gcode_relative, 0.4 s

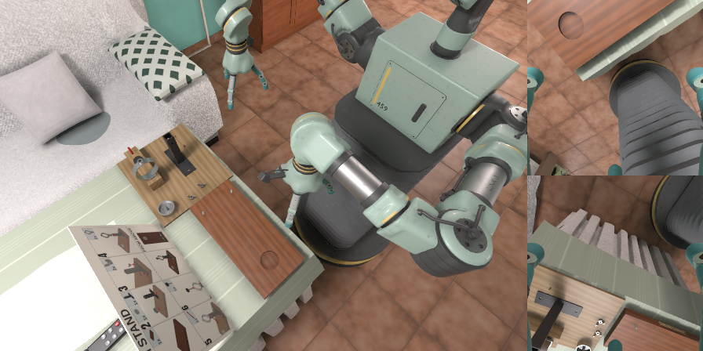R 333 -413 1004, 0 0 -100, 0 100 0, 142, tips 0 -82 147, 71 41 147, -71 41 147. L 452 3 1018, 0 0 -100, 0 -100 0, 142, tips 0 82 147, 71 -41 147, -71 -41 147. Base. Camera 712 193 1656, -30 -40 -87, -78 62 -1

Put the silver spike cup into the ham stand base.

T1 G91 G1 X0.0 Y-2.3 Z-0.9
T2 G91 G1 X0.4 Y-3.0 Z0.1
M100 (base) 4.8 -72.2 10.1
